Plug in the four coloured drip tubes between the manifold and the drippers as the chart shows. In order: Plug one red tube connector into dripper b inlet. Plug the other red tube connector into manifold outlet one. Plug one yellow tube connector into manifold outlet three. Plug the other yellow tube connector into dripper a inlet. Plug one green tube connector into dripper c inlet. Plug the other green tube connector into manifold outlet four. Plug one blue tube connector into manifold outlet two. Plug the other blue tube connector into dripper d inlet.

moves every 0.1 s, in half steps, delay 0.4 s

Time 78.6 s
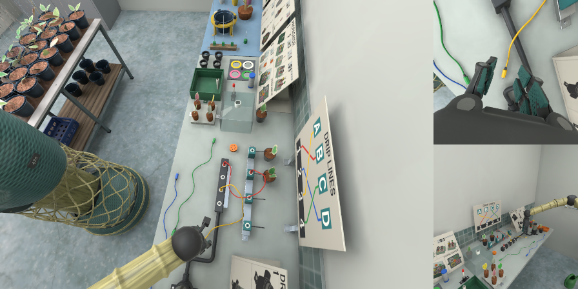C565 R470707244501600502565501424045e370607191

R500500500
hold
hold
hold
hold
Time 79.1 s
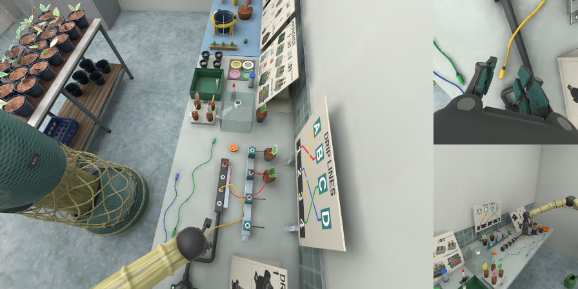C565 R470711244501600500565500424045e371609192

R500498502
hold
R500498502
hold
hold
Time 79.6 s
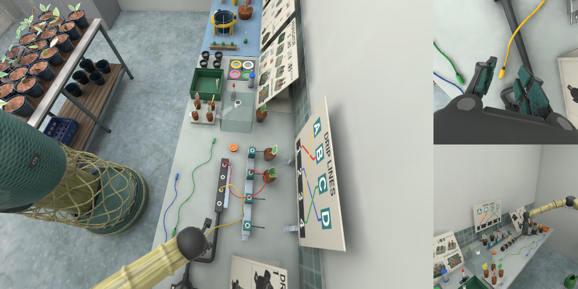C565 R470711244501600500565500424045e371609192

R494500501500500502477
R488502499500498502500
R490500500
R496502501
R500514502
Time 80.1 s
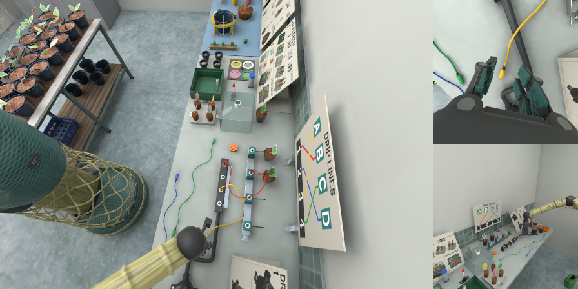C565 R470710244500600500565500424042e371608192

R500530500
R500536500
R500536502
R500536502
R500532502
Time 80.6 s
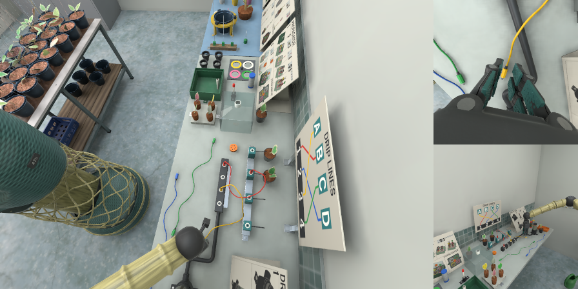C565 R469714244500600500566500425022e371610192

R500520500
hold
hold
R500498502500500500478
hold
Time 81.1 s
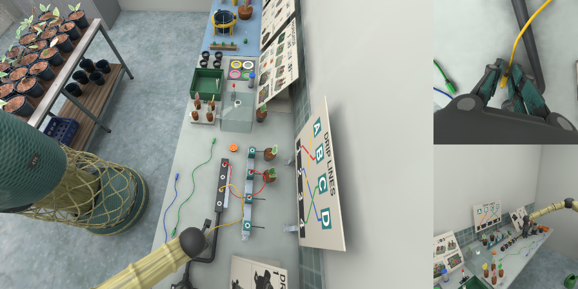C565 R469723244500600500566500425022e373614193

hold
hold
hold
hold
R506472510
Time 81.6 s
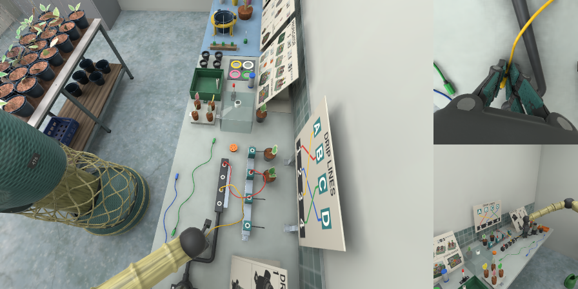C565 R469723244500600500566500425011e373614193

R514440520500500498500
R520416536503504497500
R528408548508510492500
R538408563512520482500
R544416574519528474500
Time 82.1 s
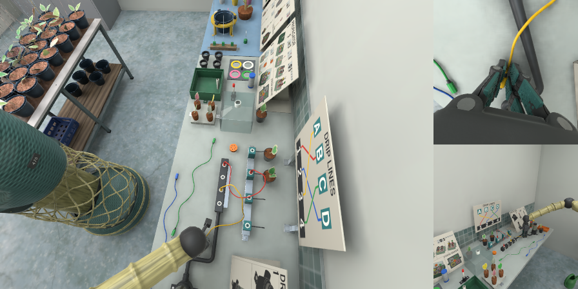C565 R470717246500600500566500425011e373611194

R548420583522532466500
R549424586521534462500
R550426590518534459500
R550430592517534457500
R545444585514530458500
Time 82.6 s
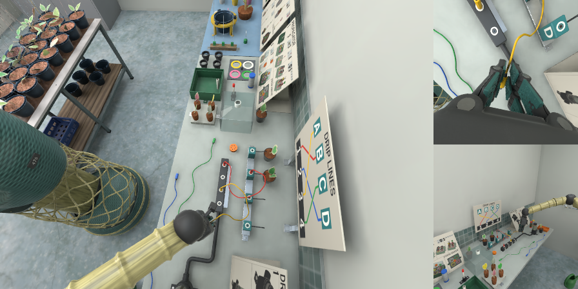C565 R481693263520597511549500413011e372601197

R540458582512526460500
R539470577509524463500
R539480579505522462500e524472580
R536488581503520464500
R539496587503518460500
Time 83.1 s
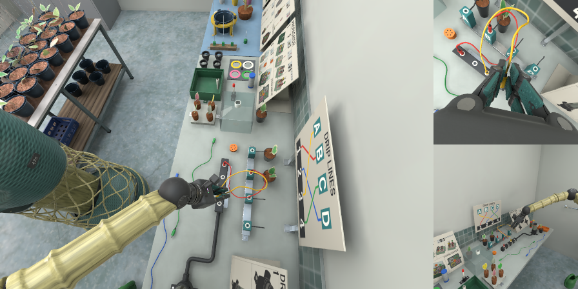C565 R494676287558580513522500402011e373586210

R543504595502516455500
R543512603501516453500
R545516612500518451500
R547520614500518451500
R548524610498516450500
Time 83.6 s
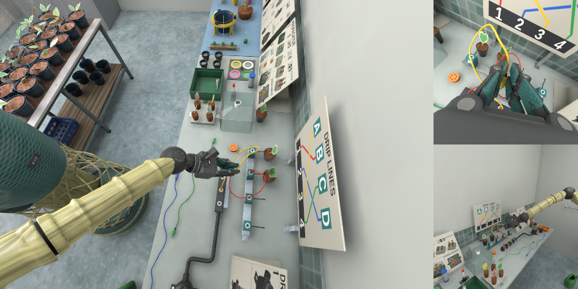C565 R505673310584555503504500400011e382588231

R549534594496514456500
R553552560497510470500
R553564527498504483500
R542560504
R525546498
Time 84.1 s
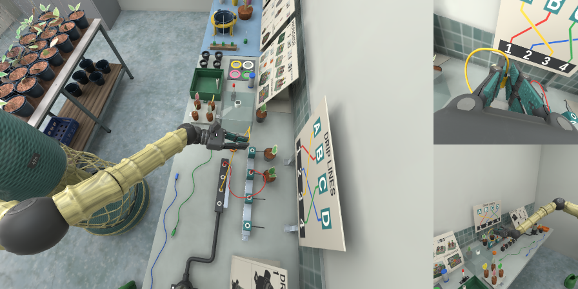C565 R518679338598516488488500401011e396613262

R511524498
R502508499
hold
hold
hold
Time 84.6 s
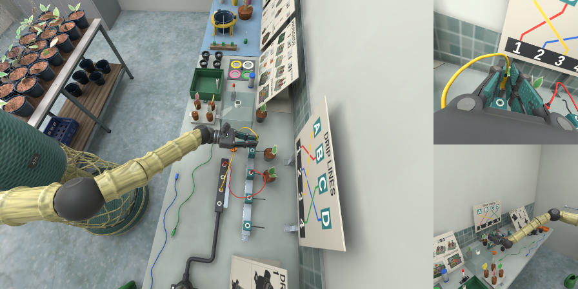C565 R528691342599508486486501401011e398629273

hold
hold
hold
hold
R498500500
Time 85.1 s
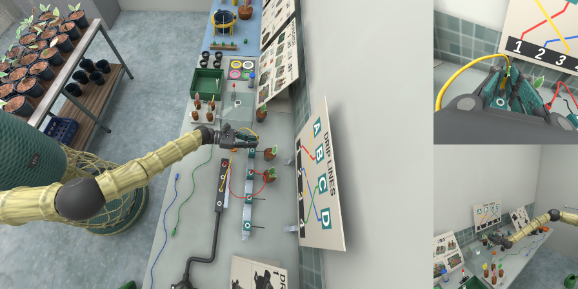C565 R528692341599509486486500401011e398629273

hold
R500500498
hold
R500500500
hold
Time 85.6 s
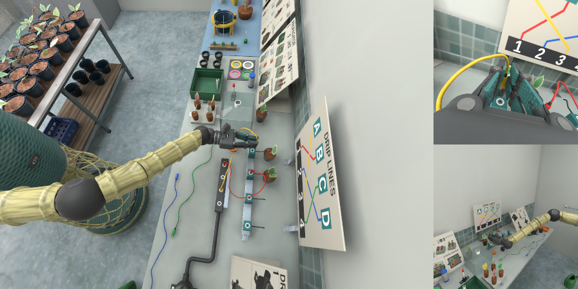C565 R528692341599509486486500401011e398629273

R496504499
R489520493
R486530490498500500500
R491528494
R496522499
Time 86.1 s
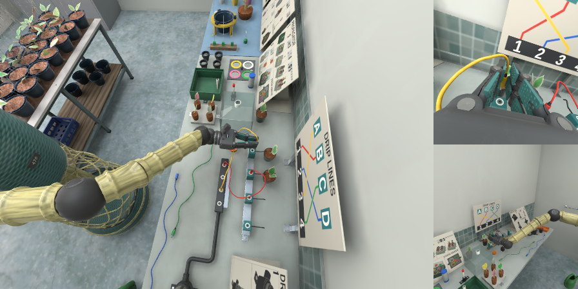C565 R528692341599509486486500401011e398629273

R498520500
R498522500
R500524500
R500526500
hold
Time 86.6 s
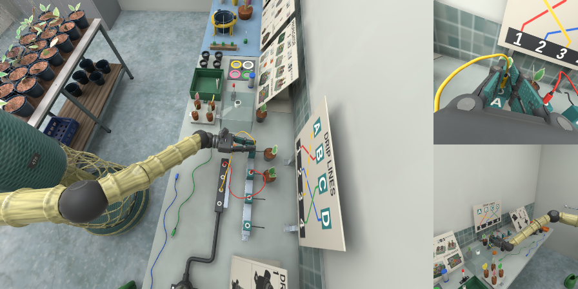C565 R525699340599508486486500401011e398633272

hold
hold
hold
R502504499
R502498499
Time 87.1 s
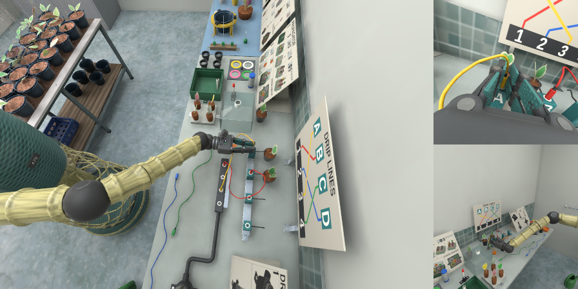C565 R525701340599507486486500401011e398635273

R500496498
hold
hold
R500496500500502500514
hold
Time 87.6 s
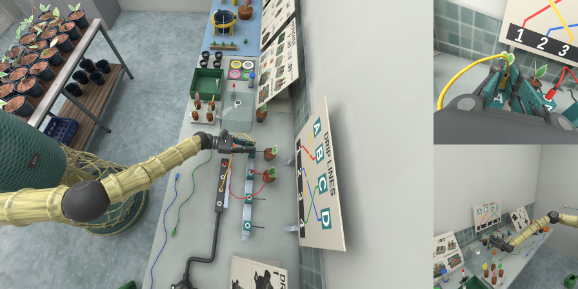C565 R525701340599508486486500401011e398635272

hold
hold
R487496501500500502500
R464488506501500506500
R451470507502500519500
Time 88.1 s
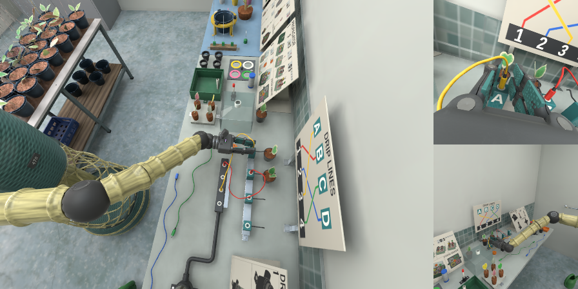C565 R525701340599508486486500401025e398634272

R453452505506500536500
R453440509509508549504
R439438516512522554500
R430454524515536557500
R438480526519550558500
